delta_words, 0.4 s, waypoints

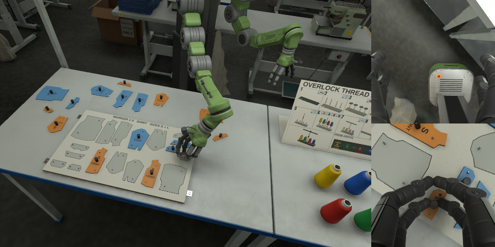R 32 771 517, -50 84 -19, -35 1 94, 0, tips 18 -6 146, 18 7 146, -18 13 147, -18 -11 147. L 585 741 1023, 9 98 -15, -84 0 -54, 126, tips 18 74 147, 18 -74 147, -18 -74 147, -18 74 147. Base. Camera 826, 4 75 66, 100 -6 0

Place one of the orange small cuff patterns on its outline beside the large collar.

R left 2 down 8 near 2 tipaway 0t500502499i500497499m500494498r500507498 L right 0 tipaway 0 B500500500
